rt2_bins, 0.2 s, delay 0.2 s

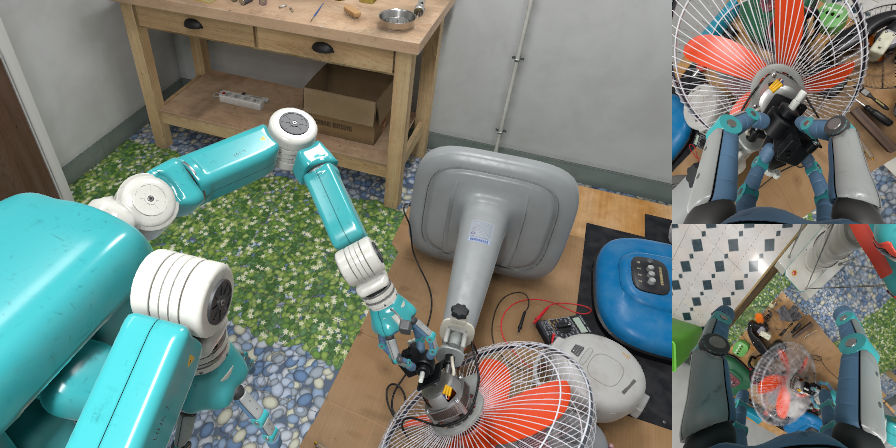R 353 19 1189, 0 -1 -100, 0 100 -1, 126, tips 0 -73 123, 72 0 123, 0 72 123, -72 0 123. L 509 379 916, 59 -14 -79, -6 -99 13, 33, tips 0 25 122, 29 0 122, 0 -22 123, -32 0 122. Camera 600 -229 1776, -28 69 -67, 92 38 0

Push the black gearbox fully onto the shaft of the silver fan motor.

0 128 128 128 128 128 128 0 128 128 128 128 128 128 128 128 128 128 128 128 131 128 122 127 130 128 218 128 128 128 128 128 128 128 128 128 128 128 128
